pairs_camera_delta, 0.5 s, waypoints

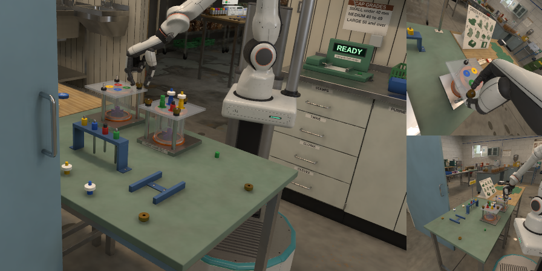R -258 -217 1638, -11 92 38, -99 -12 -1, 17, tips 20 39 177, 23 91 179, 10 63 99, -14 58 88, -31 58 79. Base. Camera 611, 11 -92 -37

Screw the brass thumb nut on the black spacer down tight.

grip=-17 thumb thumb_x=-15 thumb_y=+15 thumb_z=-1 index index_x=+15 index_y=-15 index_z=-2 middle middle_x=+0 middle_y=+0 middle_z=+0 ring ring_x=+0 ring_y=+0 ring_z=-1 little little_x=+0 little_y=+0 little_z=+0 | base forward=+0 left=+0 turn_left=+0.0
